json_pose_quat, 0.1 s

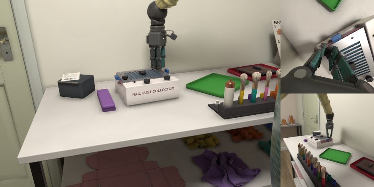R 839 -91 107, 0 0 -100, -51 86 0, 22. Base. Camera -53 512 387, 81 -46 -37, -50 -86 -4
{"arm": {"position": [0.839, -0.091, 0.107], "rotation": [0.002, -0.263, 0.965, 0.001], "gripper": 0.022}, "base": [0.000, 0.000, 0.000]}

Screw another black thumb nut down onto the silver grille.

{"arm": {"position": [0.840, -0.091, 0.107], "gripper": 0.032}}
